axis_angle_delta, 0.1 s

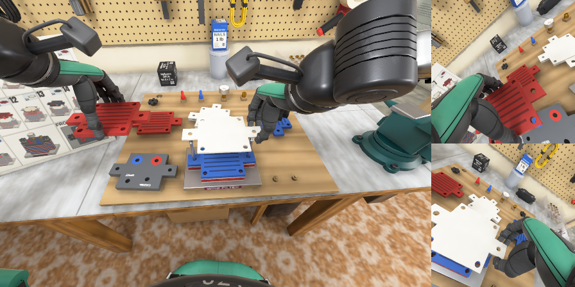R 373 -70 148, 1 11 -99, 99 10 2, 27, tips 15 26 124, 24 68 126, 6 68 125, -10 43 56, -22 42 51. L 386 249 168, 1 -1 -100, -99 -11 -1, 96, tips 15 12 123, 22 -103 125, 4 -103 125, -13 -103 121, -28 -96 106. Base. Head 3 44. Camera 116 4 392, 66 4 -75, 5 -100 0

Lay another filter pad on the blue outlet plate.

right position: 0.0 0.0 0.0; gripper: 1.2; thumb: 0.1 1.3 -0.3; index: -0.2 -0.8 -0.2; middle: 0.0 -0.7 -0.2; ring: 0.0 0.1 0.0; little: 0.0 0.0 0.0
left position: 0.0 0.0 0.0; gripper: 8.6; thumb: 0.1 -1.3 0.3; index: -0.1 0.7 0.2; middle: 0.0 0.3 0.0; ring: 0.0 0.3 0.1; little: 0.0 -0.1 -0.1
base: 0.0 0.0 0.0
head: 0.0 -0.1
